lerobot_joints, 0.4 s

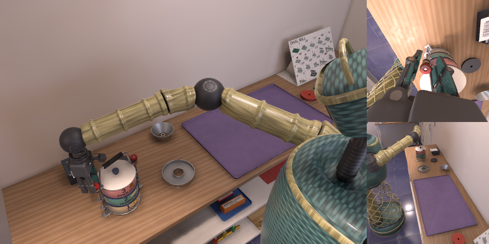R joints 104 -19 74 57 -67 -81 24, 718 420 209, 0 0 -100, 74 -68 0, 37. Torso joints 728. Base. Camera -46 583 1087, 59 -49 -65, -65 -76 -3
{"j1.pos": 104.2, "j2.pos": -18.5, "j3.pos": 74.1, "j4.pos": 57.2, "j5.pos": -67.2, "j6.pos": -80.8, "j7.pos": 24.5, "grip.pos": 33, "t1.pos": 728.1, "forward.pos": 0.0, "left.pos": 0.0, "turn_left.pos": 0.0}

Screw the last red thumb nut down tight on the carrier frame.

{"j1.pos": 101.1, "j2.pos": -18.1, "j3.pos": 79.0, "j4.pos": 57.4, "j5.pos": -73.2, "j6.pos": -83.8, "j7.pos": 10.5, "grip.pos": 33, "t1.pos": 728.1, "forward.pos": 0.0, "left.pos": 0.0, "turn_left.pos": 0.0}
